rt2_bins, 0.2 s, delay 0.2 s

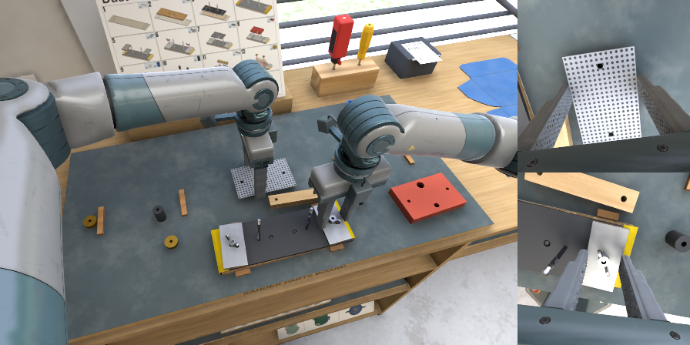R 430 -110 61, 0 0 -100, 6 -100 0, 42. L 591 17 39, 0 0 -100, 100 0 0, 87. Base. Camera 161 124 632, 59 -16 -79, -26 -96 0

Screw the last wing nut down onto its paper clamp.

0 128 128 128 128 126 174 163 128 128 128 128 128 128 104 128 128 128
